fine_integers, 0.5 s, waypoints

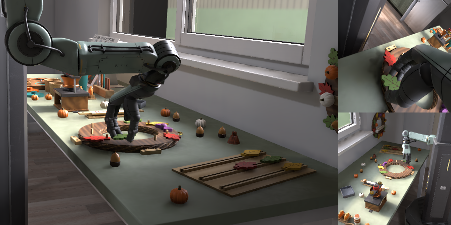R 121 308 52, 0 0 -100, -100 -1 0, 35, tips 19 29 148, 31 83 150, 9 83 149, -13 51 68. Base. Camera 1035 -559 380, -64 74 -20, 75 66 5
12068,30798,5230,22302,-22055,-10,3490,1938,2924,14829,3108,8316,14970,852,8332,14945,-1341,5134,6758,0,0,0

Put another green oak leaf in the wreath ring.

12068,30798,4430,22206,-22169,-20,2079,1941,3018,14831,3104,8220,14970,831,8236,14947,-1337,5046,6845,6,0,-1
